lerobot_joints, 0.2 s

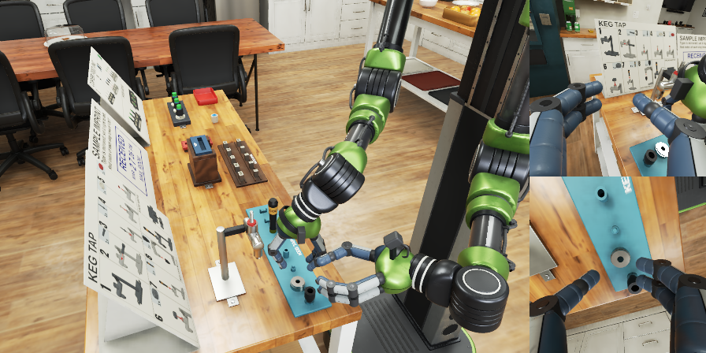R joints -50 30 59 -37 -72 -112, 514 191 85, 0 -1 -100, -98 21 0, 42, tips 0 -30 146, 12 29 146, -12 29 147. L joints 45 -4 94 82 -105 4, 515 331 204, 92 -34 -18, -34 -94 0, 36, tips 0 27 145, 12 -26 147, -12 -26 146. Torso joints 798. Base. Camera 738 747 735, -22 -79 -57, -96 28 -1
{"right_j1.pos": -49.6, "right_j2.pos": 29.8, "right_j3.pos": 59.4, "right_j4.pos": -36.8, "right_j5.pos": -71.9, "right_j6.pos": -111.8, "right_grip.pos": 33, "right_thumb_x.pos": 0.0, "right_thumb_y.pos": -30.1, "right_thumb_z.pos": 145.7, "right_index_x.pos": 11.5, "right_index_y.pos": 29.4, "right_index_z.pos": 146.3, "right_middle_x.pos": -11.5, "right_middle_y.pos": 28.9, "right_middle_z.pos": 146.5, "left_j1.pos": 44.9, "left_j2.pos": -3.9, "left_j3.pos": 93.8, "left_j4.pos": 82.0, "left_j5.pos": -105.4, "left_j6.pos": 4.3, "left_grip.pos": 28, "left_thumb_x.pos": 0.0, "left_thumb_y.pos": 26.8, "left_thumb_z.pos": 145.4, "left_index_x.pos": 11.5, "left_index_y.pos": -26.0, "left_index_z.pos": 146.9, "left_middle_x.pos": -11.5, "left_middle_y.pos": -26.2, "left_middle_z.pos": 146.4, "t1.pos": 797.5, "forward.pos": 0.0, "left.pos": 0.0, "turn_left.pos": 0.0}

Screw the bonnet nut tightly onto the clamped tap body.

{"right_j1.pos": -49.9, "right_j2.pos": 30.2, "right_j3.pos": 55.3, "right_j4.pos": -37.7, "right_j5.pos": -69.0, "right_j6.pos": -109.0, "right_grip.pos": 33, "right_thumb_x.pos": 0.0, "right_thumb_y.pos": -30.2, "right_thumb_z.pos": 145.6, "right_index_x.pos": 11.5, "right_index_y.pos": 29.4, "right_index_z.pos": 146.2, "right_middle_x.pos": -11.5, "right_middle_y.pos": 29.0, "right_middle_z.pos": 146.4, "left_j1.pos": 44.9, "left_j2.pos": -3.9, "left_j3.pos": 93.8, "left_j4.pos": 82.1, "left_j5.pos": -105.4, "left_j6.pos": 4.3, "left_grip.pos": 29, "left_thumb_x.pos": 0.0, "left_thumb_y.pos": 27.2, "left_thumb_z.pos": 145.4, "left_index_x.pos": 11.5, "left_index_y.pos": -26.7, "left_index_z.pos": 146.3, "left_middle_x.pos": -11.5, "left_middle_y.pos": -26.0, "left_middle_z.pos": 146.4, "t1.pos": 797.6, "forward.pos": 0.0, "left.pos": 0.1, "turn_left.pos": 0.0}
